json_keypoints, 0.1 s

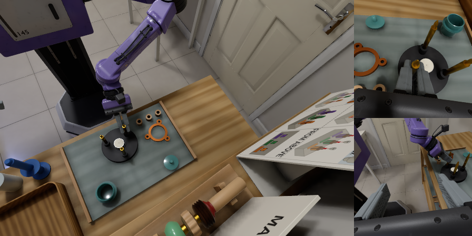R 352 -170 263, 1 92 -40, 100 1 5, 94. L 550 111 94, 74 -12 -66, -16 -99 0, 11. Camera 822 87 781, -29 29 -91, 49 86 12
{"right": {"points": [350.2, -279.9, 311.3, 295.0, -170.4, 260.2, 408.8, -169.5, 266.4]}, "left": {"points": [461.2, 125.7, 173.6, 547.3, 95.7, 94.0, 552.4, 126.3, 94.1]}}

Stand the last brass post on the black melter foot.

{"right": {"points": [350.3, -279.9, 311.3, 295.2, -170.4, 260.2, 409.0, -169.5, 266.4]}, "left": {"points": [461.4, 125.6, 172.6, 546.2, 88.2, 92.9, 553.8, 133.6, 92.9]}}
